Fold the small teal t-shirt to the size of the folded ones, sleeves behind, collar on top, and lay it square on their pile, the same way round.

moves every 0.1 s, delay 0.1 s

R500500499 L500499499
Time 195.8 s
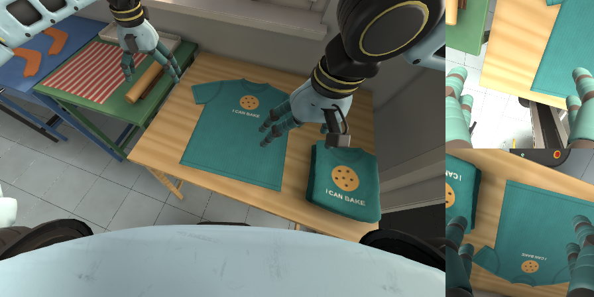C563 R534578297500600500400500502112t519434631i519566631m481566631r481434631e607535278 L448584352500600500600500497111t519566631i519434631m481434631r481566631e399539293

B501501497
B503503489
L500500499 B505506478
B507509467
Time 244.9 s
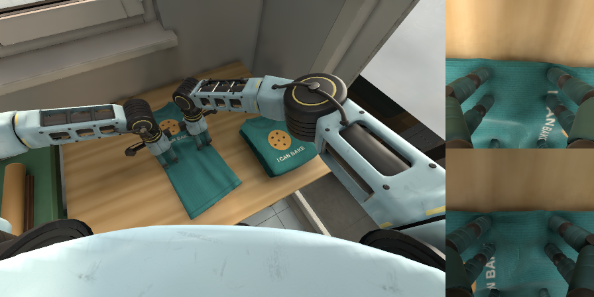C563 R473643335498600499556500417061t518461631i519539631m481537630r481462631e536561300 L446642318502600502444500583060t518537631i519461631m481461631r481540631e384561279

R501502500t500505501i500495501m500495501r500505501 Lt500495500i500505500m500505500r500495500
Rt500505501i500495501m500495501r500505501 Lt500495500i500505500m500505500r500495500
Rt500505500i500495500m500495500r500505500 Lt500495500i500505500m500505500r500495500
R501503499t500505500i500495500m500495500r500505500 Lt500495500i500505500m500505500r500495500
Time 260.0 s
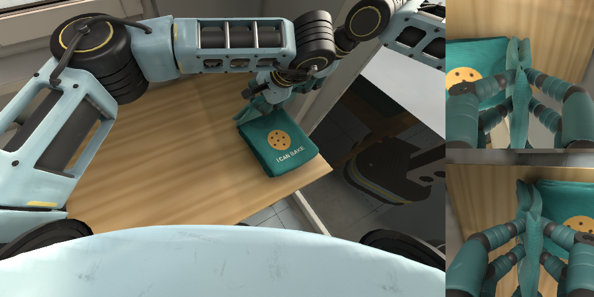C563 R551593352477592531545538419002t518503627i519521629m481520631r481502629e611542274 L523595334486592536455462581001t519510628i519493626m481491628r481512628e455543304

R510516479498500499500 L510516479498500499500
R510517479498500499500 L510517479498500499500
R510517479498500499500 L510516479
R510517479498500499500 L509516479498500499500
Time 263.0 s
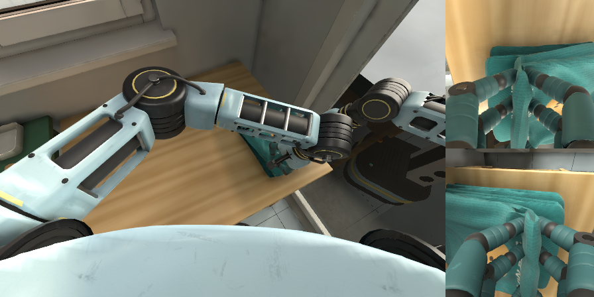C563 R567620323482596521547527416004t518500627i519520629m481519631r481500629e622551252 L540622305491596526454473584002t519511628i519492627m481490628r481512629e469557299

R502498493t501464502i500519502m500519500r500463501 L501498495t500526502i500470504m500473502r500526502
R502498494498500499500t500480500i500514502r500474500 L501498495498501499500t500514501i500480502
R502498494498500499500t500493500i500506501m500507500r500490500 L501497496t500504500i500492500m500492500r500507500
R502499494t500501500i500501500m500501500r500499500 L501497496499500498500i500499500m500499500
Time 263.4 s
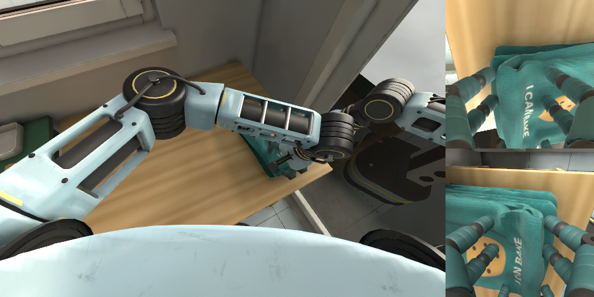C563 R568620321483597519547525415055t519463631i519534631m481535631r481464631e622551251 L540621304492597524454475585054t519536631i519465631m481465631r481535631e469557299

R502499493498500499500 L501497496499500498500r500498500
R502499493t500502500r500502500 L501498496498500498500t500499500m500502500
R502498493498501499500 L501498495
R502498494 L501498495498500499500
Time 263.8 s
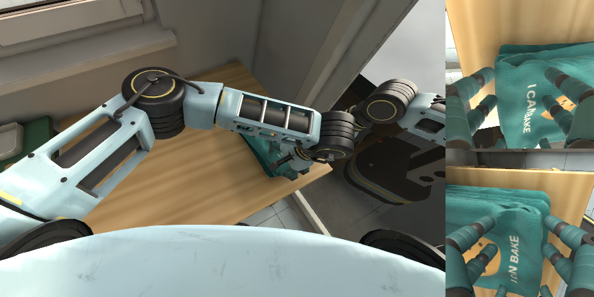C563 R569620319484597517547523415053t519465631i519534631m481535631r481465631e622551250 L541620302494597522453477586053t519535631i519465631m481465631r481535631e469557299

R502499494498500499500 L501498495
R502499494498500499500 L501498496498500499500
R502499493498500499500 L500498496
R502498494 L500497496498500499500
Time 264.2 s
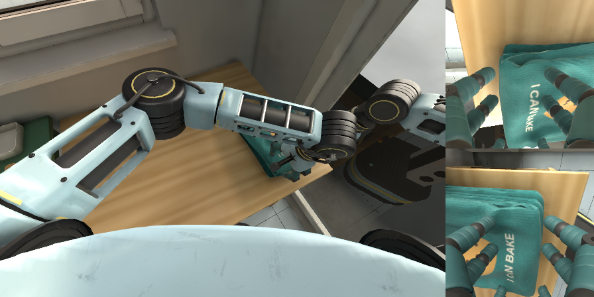C563 R570620317485598515547521414053t519466631i519534631m481535631r481465631e623551248 L542620301495598520453480586053t519534631i519465631m481466631r481534631e469558299

R501499495499500499500 L500498496
hold
hold
hold
R499494499499501499500t500494500i500506500m500506500r500494500 L499494499t500506500i500494500m500494500r500506500
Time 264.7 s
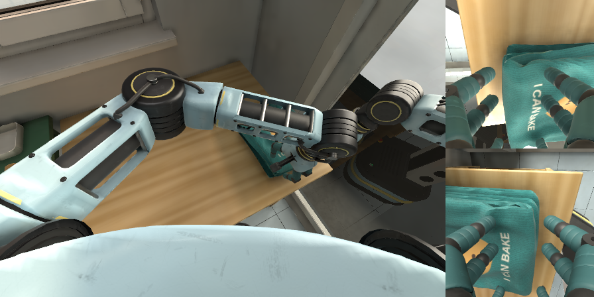C563 R571620316486598514547519414053t519466631i519534631m481535631r481465631e623551248 L542620300496598519453481586053t519534631i519465631m481466631r481534631e469558299

R499488500t500482500i500518500m500517500r500482500 L498488499499500499500t500518500i500482500m500482500r500518500
R499482500499502499500t500471500i500529500m500529500r500471500 L498483500498500499500t500529500i500471500m500470500r500529500
R499479501498503499500t500474500i500527500m500527500r500473500 L497480500497500499500t500526500i500474500m500473500r500527500
R499477501498503499500 L496477500
